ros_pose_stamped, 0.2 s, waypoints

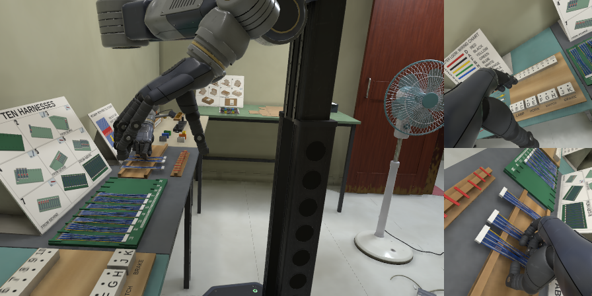R 363 -359 8, 0 0 -100, 20 98 0, 17, tips 17 25 107, 17 69 107, 6 44 74, -10 40 66, -22 39 59. L 302 380 274, 0 0 -100, -100 0 0, 96, tips 15 12 123, 21 -106 124, 4 -106 125, -13 -107 122, -28 -104 102. Base. Camera 307 833 411, -19 -94 -28, -98 19 4
right_pose: {position: {x: 0.3631, y: -0.3592, z: 0.0078}, orientation: {x: -0.100, y: -0.995, z: -0.001, w: 0.002}}
right_gripper: {position: 0.0166}
right_thumb: {thumb_x: 0.0167, thumb_y: 0.0248, thumb_z: 0.1065}
right_index: {index_x: 0.0170, index_y: 0.0691, index_z: 0.1075}
right_middle: {middle_x: 0.0060, middle_y: 0.0437, middle_z: 0.0738}
right_ring: {ring_x: -0.0102, ring_y: 0.0400, ring_z: 0.0659}
right_little: {little_x: -0.0218, little_y: 0.0393, little_z: 0.0591}
left_pose: {position: {x: 0.3021, y: 0.3797, z: 0.2744}, orientation: {x: 0.707, y: -0.707, z: -0.001, w: 0.000}}
left_gripper: {position: 0.0960}
left_thumb: {thumb_x: 0.0150, thumb_y: 0.0120, thumb_z: 0.1231}
left_index: {index_x: 0.0211, index_y: -0.1057, index_z: 0.1242}
left_middle: {middle_x: 0.0040, middle_y: -0.1062, middle_z: 0.1253}
left_ring: {ring_x: -0.0125, ring_y: -0.1069, ring_z: 0.1215}
left_little: {little_x: -0.0281, little_y: -0.1044, little_z: 0.1022}
base: {forward: 0.0000, left: 0.0000, turn_left: 0.000}

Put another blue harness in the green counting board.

right_pose: {position: {x: 0.3626, y: -0.3598, z: 0.0053}, orientation: {x: -0.101, y: -0.995, z: -0.001, w: 0.002}}
right_thumb: {thumb_x: 0.0167, thumb_y: 0.0249, thumb_z: 0.1065}
right_index: {index_x: 0.0171, index_y: 0.0687, index_z: 0.1083}
right_middle: {middle_x: 0.0057, middle_y: 0.0439, middle_z: 0.0732}
right_ring: {ring_x: -0.0103, ring_y: 0.0398, ring_z: 0.0650}
right_little: {little_x: -0.0216, little_y: 0.0392, little_z: 0.0592}
left_pose: {position: {x: 0.3022, y: 0.3806, z: 0.2740}, orientation: {x: 0.707, y: -0.707, z: -0.001, w: 0.000}}
base: {forward: -0.0002, left: -0.0001, turn_left: 0.000}
